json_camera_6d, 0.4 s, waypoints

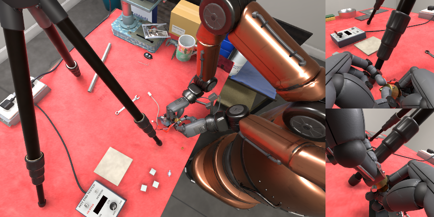R 40 63 691, -18 87 47, -92 2 -38, 0, tips 12 46 100, 18 34 102, 4 29 98, -8 37 47. L 61 52 645, -52 -18 83, 73 -61 32, 1, tips 16 -27 91, 17 -44 91, 6 -36 57, -8 -34 51. Camera 1466, 6 -41 -91
{"right": {"position": [0.040, 0.063, 0.691], "rotation": [0.337, 0.498, -0.799, -0.925, 0.017, -0.380], "gripper": 0.000, "thumb": [0.012, 0.046, 0.100], "index": [0.018, 0.034, 0.102], "middle": [0.004, 0.029, 0.098], "ring": [-0.008, 0.037, 0.047]}, "left": {"position": [0.061, 0.052, 0.645], "rotation": [-0.445, -0.773, -0.451, 0.726, -0.607, 0.324], "gripper": 0.001, "thumb": [0.016, -0.027, 0.091], "index": [0.017, -0.044, 0.091], "middle": [0.006, -0.036, 0.057], "ring": [-0.008, -0.034, 0.051]}}

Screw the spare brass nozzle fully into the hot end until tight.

{"right": {"position": [0.039, 0.061, 0.690], "rotation": [0.335, 0.492, -0.804, -0.926, 0.017, -0.376], "gripper": 0.000, "thumb": [0.019, 0.066, 0.087], "index": [0.010, 0.017, 0.090], "middle": [0.003, 0.025, 0.095], "ring": [-0.008, 0.036, 0.047]}, "left": {"position": [0.059, 0.051, 0.644], "rotation": [0.197, -0.978, -0.061, 0.818, 0.130, 0.560], "gripper": 0.000, "thumb": [0.015, -0.040, 0.084], "index": [0.017, -0.035, 0.086], "middle": [0.006, -0.037, 0.054], "ring": [-0.008, -0.035, 0.049]}}
